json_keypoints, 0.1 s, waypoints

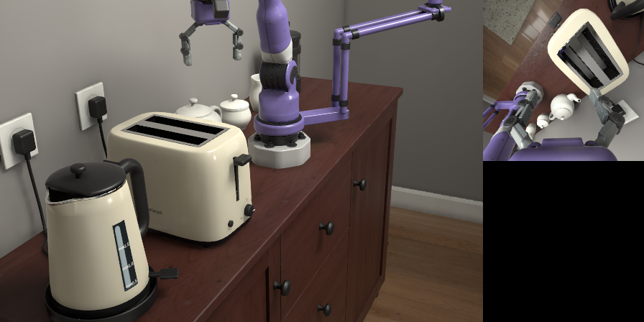R 211 -209 1110, 0 0 -100, 0 -100 0, 82. Camera 1317 -496 1416, -87 27 -41, 30 95 -3
{"arm": {"points": [210.7, -209.1, 1229.9, 210.7, -158.4, 1109.8, 210.7, -260.2, 1110.0]}}

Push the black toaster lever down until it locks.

{}
